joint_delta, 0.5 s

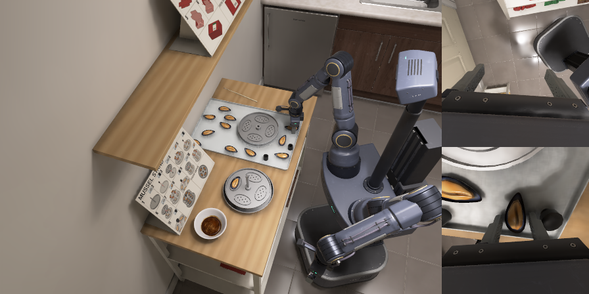R joints 28 7 -25 129 -18 30 -22, 223 -430 19, 0 0 -100, -28 -96 0, 47. L joints -6 3 -21 106 -16 65 -54, 377 343 181, 6 -6 -100, -70 -71 0, 110. Torso joints 512. Base. Camera 664 682 1503, -2 -59 -81, -98 16 -10

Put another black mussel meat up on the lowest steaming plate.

R496499499502491497511486 B500500500
